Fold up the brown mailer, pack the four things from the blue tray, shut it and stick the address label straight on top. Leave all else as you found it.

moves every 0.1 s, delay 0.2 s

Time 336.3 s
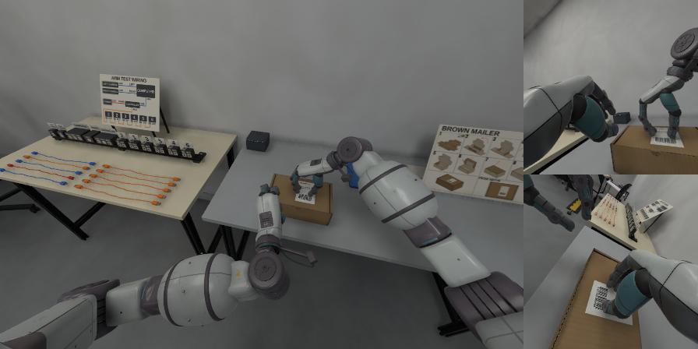C542 R548635379498600502410497543031t522532654i530583655m506583655e618607272 L516616353522555581532574441020t521462653i530422654m506422654e400633281

R498503492
hold
hold
hold
Rt501500500
hold
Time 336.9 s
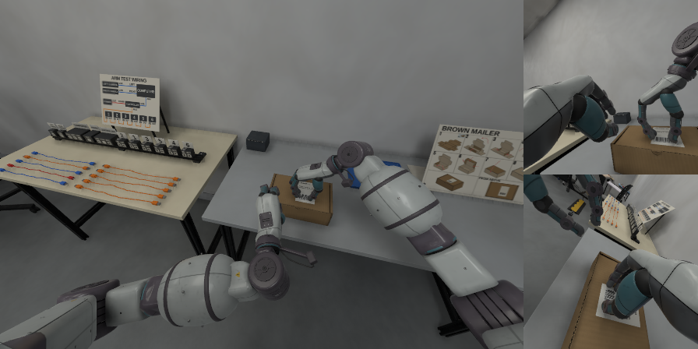C542 R547636376497600501410497543031t522532653i530583655m506583655e619609269 L516616353522555581532574441020t521462653i530422654m506422654e400634281

L500501499
hold
L500500499
Rt501500500
Rt500501500
R500502500
R500494500
R501484499t500499500i500501500m500502500
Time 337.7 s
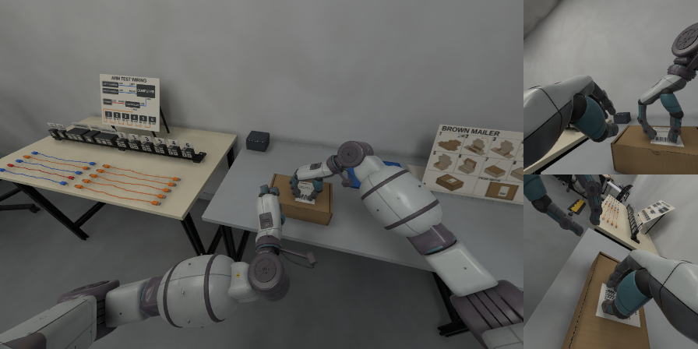C542 R547636376497600501410497543030t522533653i530583655m506583655e619609269 L516616353522555581532574441020t521462653i530422654m506422654e400634281

R509471492t499495500i500505500m500505500
R519464484t499491500i500508500m500508500
R530467478t499491500i500508500m500508500
R536475474
R540483472e532489472
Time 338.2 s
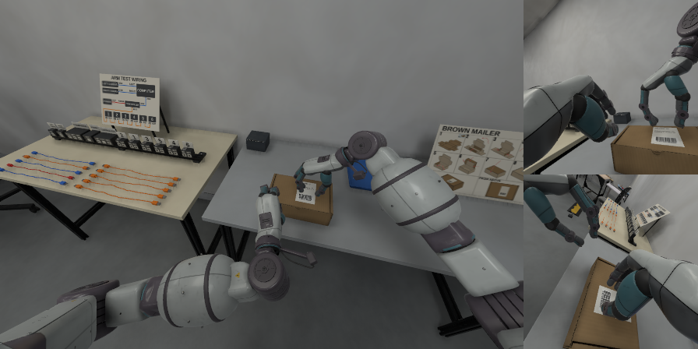C542 R556621369497600502410497543047t521524653i530592655m506592655e627604266 L516616353522555581532574441020t521462653i530422654m506422654e400634281

R541487471
R542489471
R541490471
R538491474
R532494478
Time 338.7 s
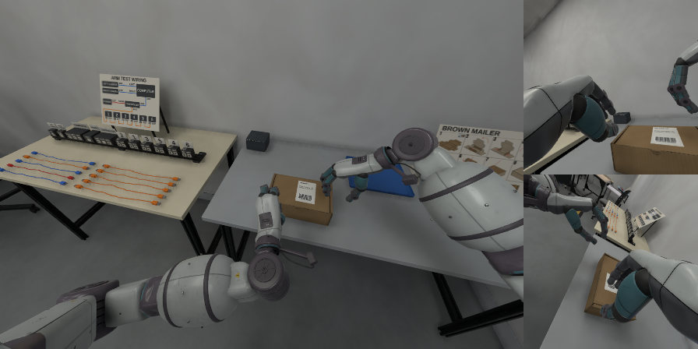C542 R575614355497600502410497543050t521523653i530593655m506593655e642599249 L516616353522555581532574441020t521462653i530422654m506422654e400634281

R520496487
hold
hold
hold
R506493485 L484494501t500501500i500498500m500499500
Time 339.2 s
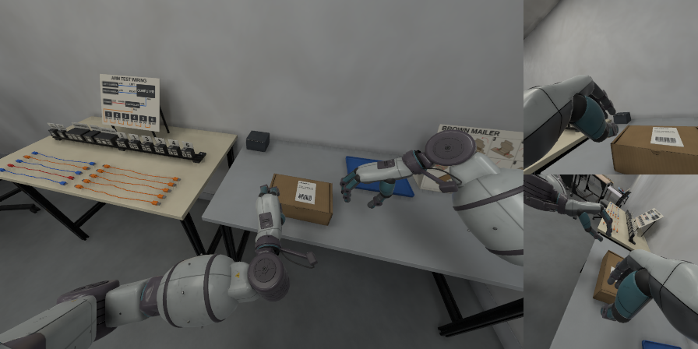C542 R583612349497600501410497543050t521522653i530593655m506593655e647596242 L516616353522555581532574441020t521462653i530422654m506422654e400634281

R512485469t501497500i500504500m500504500 L467486503t500505500i500495500m500495500e467482498
R514480462t501493500i500507500m500507500 L459482503t500508500i500492500m500492500e458475498
R513482463t500490500i500510500m500510500 L459483502t501510500i500490500m500490500e459474497
R511486469t500489500i500511500m500511500 L460485503t501511500i500489500m500489500e460473495
R509489477t500489500i500511500m500511500 L462485505t500511500i500489500m500489500e462472495
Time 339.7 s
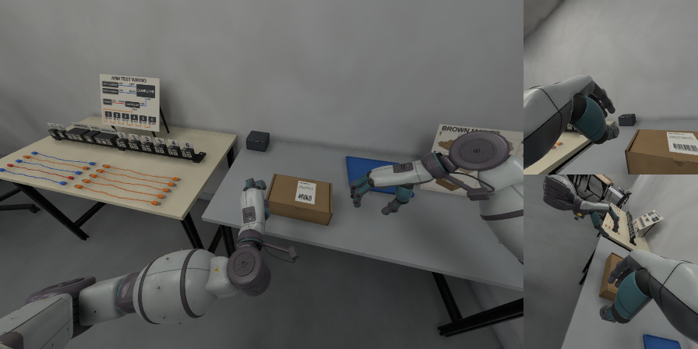C542 R589604334497600502410497543067t521515653i530602655m506602655e654592230 L499609354523555581532574441039t521472653i530412654m505412654e385625280

R505494487t500490500i500510500m500510500 L468487504t500511500i500489500m500489500e468474495
L474490503t500512500i500489500m500489500e475479496
L485494502t500512500i500489500m500489500e487488498
Li500492500e496496499
hold
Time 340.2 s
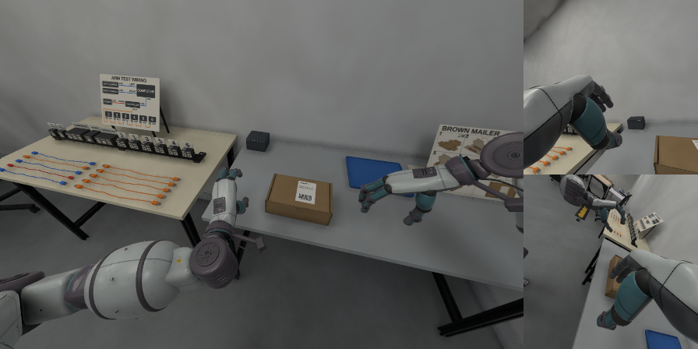C542 R591602329497600501410497543089t521503653i530613655m506613655e657589224 L486603356522555581532574441071t521488653i530396654m505396655e369612277

R501500500
hold
hold
hold
R500499500
hold
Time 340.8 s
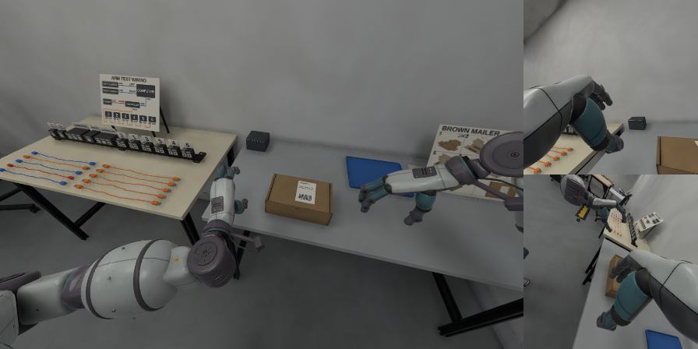C542 R591602329497600501410497543090t521503653i530613655m506613655e657589224 L486603356522555581532574441079t521492653i530392654m505392655e369613277

hold
hold
hold
hold
hold
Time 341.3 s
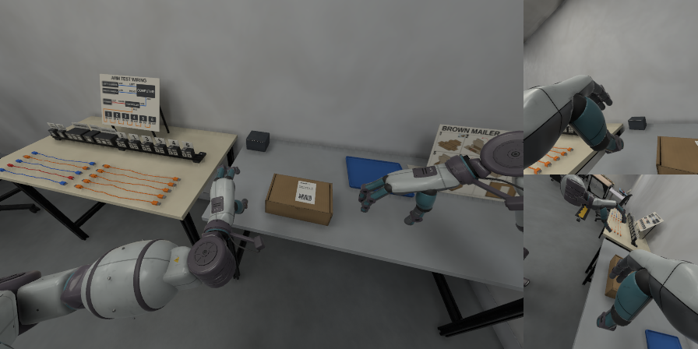C542 R591602329497600501410497543090t521503653i530613655m506613655e657589224 L486603356522555581532574441079t521492653i530392654m505392655e369613277

hold
hold
hold
hold
hold
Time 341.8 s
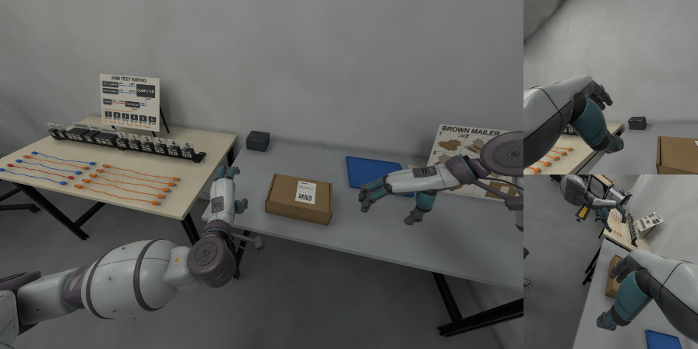C542 R591602329497600501410497543090t521503653i530613655m506613655e657589224 L486603356522555581532574441079t521492653i530392654m505392655e369613277

done
